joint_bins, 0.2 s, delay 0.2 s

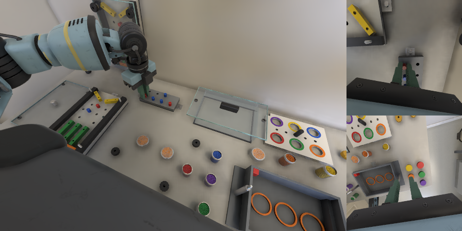R joints 131 80 -75 128 106 -107 51, 373 -366 182, 0 0 -100, 0 -100 0, 26. L joints 117 53 -87 101 -94 89 123, 529 294 33, 0 0 -100, 97 -26 0, 11. Torso joints 318. Base. Camera 209 30 430, 55 24 -80, 40 -91 0

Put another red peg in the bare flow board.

128 128 128 128 128 128 128 60 137 138 135 137 137 141 135 16 128 128 128 128
